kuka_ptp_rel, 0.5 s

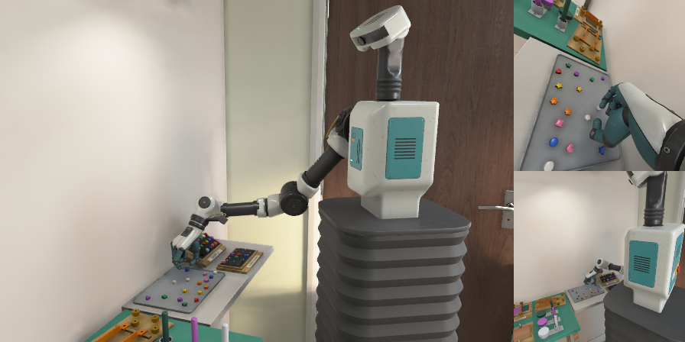R joints 27 22 55 -125 64 115, 551 -246 870, 3 3 -100, 74 67 5, 12, tips 17 28 107, 18 66 108, 6 43 74, -10 40 66, -21 39 59. Torso joints 453. Base. Camera 455 1012 1445, -11 -98 -19, -99 11 0

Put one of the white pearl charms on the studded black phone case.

PTP_REL {A1 -0.10, A2 -0.19, A3 -0.77, A4 0.19, A5 -0.61, A6 -0.70}
GRIP(11.7)
SET_base({forward 0.0, left 0.0, turn_left 0.12})
